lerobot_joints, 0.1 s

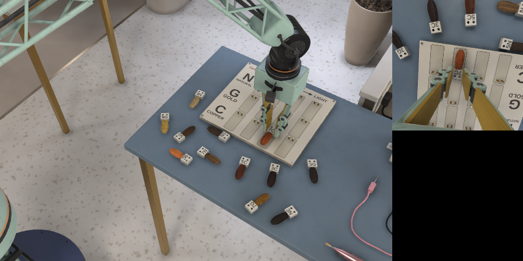R joints -53 59 78 0 42 143, 591 745 43, 0 0 -100, -100 0 0, 25. Torso joints 227. Camera 914 -45 1082, -38 49 -78, 81 58 -3
{"j1.pos": -53.0, "j2.pos": 59.3, "j3.pos": 78.3, "j4.pos": 0.1, "j5.pos": 42.3, "j6.pos": 143.0, "grip.pos": 14, "t1.pos": 227.5}

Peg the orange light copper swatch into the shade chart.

{"j1.pos": -53.0, "j2.pos": 59.6, "j3.pos": 78.4, "j4.pos": 0.1, "j5.pos": 41.7, "j6.pos": 143.0, "grip.pos": 0, "t1.pos": 227.5}
